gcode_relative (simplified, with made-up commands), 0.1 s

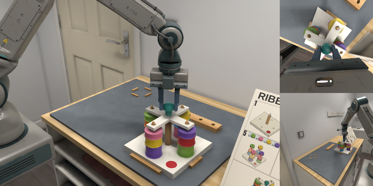R 464 -344 177, -1 -1 -100, 57 -82 0, 34. Base. Camera -144 -839 597, 63 65 -43, 71 -71 -3

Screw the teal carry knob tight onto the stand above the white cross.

G91 G1 X0.0 Y0.0 Z0.0 A0.1 B-0.2 C-11.1 S24.9
